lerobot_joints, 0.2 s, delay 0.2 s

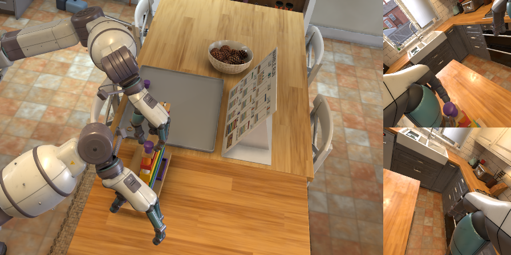R joints 143 66 -73 87 67 -98 43, 777 -553 288, 0 0 -100, 87 -50 0, 119, tips 21 -14 152, 30 130 154, 6 130 155. L joints 151 1 -82 70 82 -83 51, 782 -272 303, 0 0 -100, -94 35 0, 17, tips 20 -33 153, 26 -84 155, 9 -56 87. Torso joints 286. Base. Camera 816 -1385 1345, 6 75 -65, 99 3 12
{"right_j1.pos": 143.1, "right_j2.pos": 65.5, "right_j3.pos": -73.2, "right_j4.pos": 86.7, "right_j5.pos": 66.9, "right_j6.pos": -97.6, "right_j7.pos": 43.4, "right_grip.pos": 100, "right_thumb_x.pos": 21.3, "right_thumb_y.pos": -13.6, "right_thumb_z.pos": 151.9, "right_index_x.pos": 29.9, "right_index_y.pos": 129.6, "right_index_z.pos": 153.6, "right_middle_x.pos": 5.8, "right_middle_y.pos": 130.2, "right_middle_z.pos": 154.5, "left_j1.pos": 150.6, "left_j2.pos": 0.9, "left_j3.pos": -81.9, "left_j4.pos": 70.0, "left_j5.pos": 81.7, "left_j6.pos": -82.5, "left_j7.pos": 51.2, "left_grip.pos": 14, "left_thumb_x.pos": 19.5, "left_thumb_y.pos": -32.6, "left_thumb_z.pos": 153.4, "left_index_x.pos": 25.9, "left_index_y.pos": -84.4, "left_index_z.pos": 154.6, "left_middle_x.pos": 8.9, "left_middle_y.pos": -55.8, "left_middle_z.pos": 87.1, "t1.pos": 286.0, "forward.pos": 0.0, "left.pos": 0.0, "turn_left.pos": 0.0}

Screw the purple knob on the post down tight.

{"right_j1.pos": 143.1, "right_j2.pos": 65.5, "right_j3.pos": -73.2, "right_j4.pos": 86.7, "right_j5.pos": 66.9, "right_j6.pos": -97.6, "right_j7.pos": 43.4, "right_grip.pos": 100, "right_thumb_x.pos": 21.2, "right_thumb_y.pos": -13.5, "right_thumb_z.pos": 151.9, "right_index_x.pos": 30.0, "right_index_y.pos": 129.5, "right_index_z.pos": 153.6, "right_middle_x.pos": 5.7, "right_middle_y.pos": 130.2, "right_middle_z.pos": 154.5, "left_j1.pos": 150.6, "left_j2.pos": 0.9, "left_j3.pos": -81.9, "left_j4.pos": 70.0, "left_j5.pos": 81.7, "left_j6.pos": -82.5, "left_j7.pos": 51.1, "left_grip.pos": 0, "left_thumb_x.pos": 21.6, "left_thumb_y.pos": -42.1, "left_thumb_z.pos": 152.1, "left_index_x.pos": 24.4, "left_index_y.pos": -75.0, "left_index_z.pos": 153.5, "left_middle_x.pos": 8.9, "left_middle_y.pos": -55.9, "left_middle_z.pos": 86.8, "t1.pos": 286.0, "forward.pos": 0.1, "left.pos": -0.2, "turn_left.pos": 0.0}
